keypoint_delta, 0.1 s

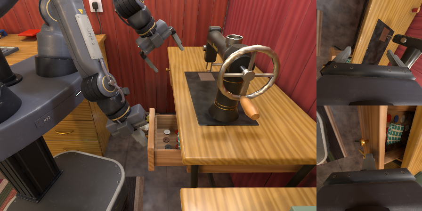R -45 432 411, 47 88 0, 88 -47 0, 0. L 35 251 651, 54 82 20, 77 -57 28, 110. Camera 1130, 0 58 81, 100 0 0

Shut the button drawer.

R529506500521489500519485500 L500500500
